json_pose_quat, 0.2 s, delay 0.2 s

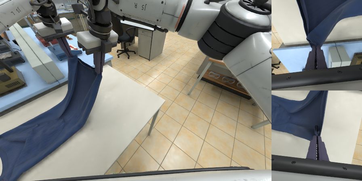R 511 148 1084, 14 33 -93, 77 -63 -11, 3. L 675 353 1085, 27 22 -94, -72 69 -5, 3. Base. Head -3 48. Camera 149 -4 1333, 67 -4 -74, -5 -100 0
{"right": {"position": [0.511, 0.148, 1.084], "rotation": [0.123, -0.894, -0.411, -0.132], "gripper": 0.003}, "left": {"position": [0.675, 0.353, 1.085], "rotation": [0.172, -0.389, 0.904, 0.047], "gripper": 0.003}, "base": [0.000, 0.000, 0.000], "head": [-0.054, 0.838]}

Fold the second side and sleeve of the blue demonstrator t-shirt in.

{"right": {"position": [0.512, 0.147, 1.106], "rotation": [0.126, -0.893, -0.411, -0.135], "gripper": 0.004}, "left": {"position": [0.676, 0.352, 1.107], "rotation": [0.180, -0.385, 0.904, 0.042]}}
